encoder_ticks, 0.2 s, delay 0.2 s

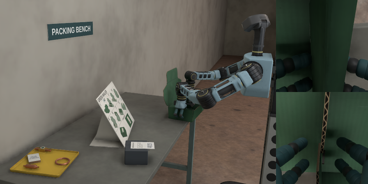R joints 53 37 -63 95 61 -95 -38, 482 -162 819, 0 0 -100, 2 100 0, 40, tips 19 -28 131, 19 28 131, -19 28 131, -19 -28 131. L joints 54 21 -69 83 56 -92 -39, 488 77 790, 0 1 -100, 8 100 1, 18, tips 19 16 107, 19 -19 107, -19 -20 106, -19 14 107. Torso joints 675. Base. Camera 64 2002 1493, 34 -90 -26, -93 -36 2
2648,2464,1329,3129,2740,973,1611,40,19,-28,131,19,28,131,-19,28,131,-19,-28,131,2666,2289,1266,2996,2682,997,1603,18,19,16,107,19,-19,107,-19,-20,106,-19,14,107,675,0,0,2048

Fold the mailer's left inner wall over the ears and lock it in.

2648,2464,1328,3129,2739,973,1611,40,19,-28,131,19,28,131,-19,28,131,-19,-28,131,2668,2290,1268,2999,2684,994,1601,18,19,15,107,19,-18,105,-19,-20,106,-19,14,105,675,0,0,2048
